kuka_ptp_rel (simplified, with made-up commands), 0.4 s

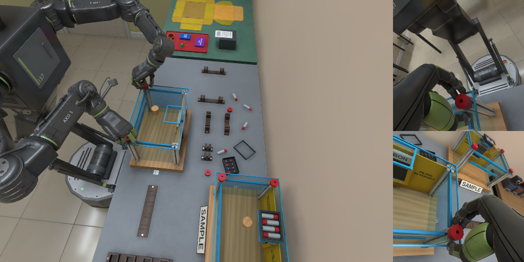R joints 91 47 -96 131 53 -99 108, 421 -181 211, -1 0 -100, 90 -43 -1, 29, tips 14 25 124, 24 69 125, 6 68 125, -10 42 57, -22 41 51. L joints 89 25 -93 79 124 -100 -109, 423 97 212, 1 0 -100, 97 26 1, 29, tips 14 -22 124, 24 -68 126, 7 -65 125, -10 -42 57, -22 -41 51. Torso joints 452. Base. Camera 701 -570 892, -3 55 -83, 100 9 3

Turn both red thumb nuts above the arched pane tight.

R: PTP_REL {A1 2.06, A2 14.88, A3 -2.11, A4 -0.28, A5 5.19, A6 33.08, A7 -47.52}
R: GRIP(32.4)
R: SET_ring({ring_x 0.1, ring_y -0.9, ring_z 4.0})
R: SET_little({little_x 0.1, little_y -0.5, little_z 3.7})
L: PTP_REL {A1 0.83, A2 13.91, A3 -1.09, A4 14.30, A5 -0.48, A6 25.79, A7 34.53}
L: GRIP(31.9)
L: SET_thumb({thumb_x 0.0, thumb_y -4.5, thumb_z 0.0})
L: SET_index({index_x -0.9, index_y 2.6, index_z 0.0})
L: SET_middle({middle_x 0.0, middle_y 0.7, middle_z 0.1})
L: SET_ring({ring_x 0.1, ring_y 0.6, ring_z 3.9})
L: SET_little({little_x 0.9, little_y 0.5, little_z 2.3})
SET_torso({t1 -1.0})
